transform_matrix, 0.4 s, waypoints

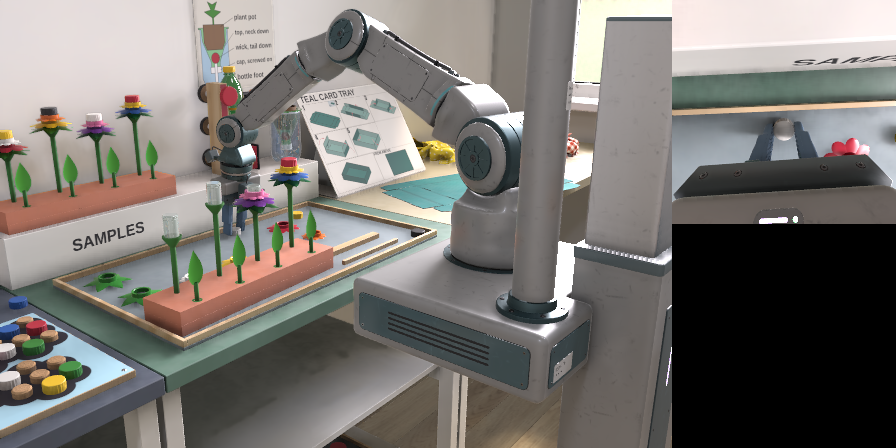R 728 -16 803, 13 1 -99, 7 -100 0, 29. Base. Camera -442 908 1267, 65 -70 -30, -74 -68 -1
matrix: 0.989 0.073 0.129 0.728 0.073 -0.997 0.006 -0.016 0.129 0.004 -0.992 0.803; gripper: 0.029
base: 0.000 0.000 0.000

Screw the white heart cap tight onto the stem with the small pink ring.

matrix: 0.990 0.064 0.129 0.728 0.064 -0.998 0.005 -0.016 0.129 0.003 -0.992 0.818; gripper: 0.023
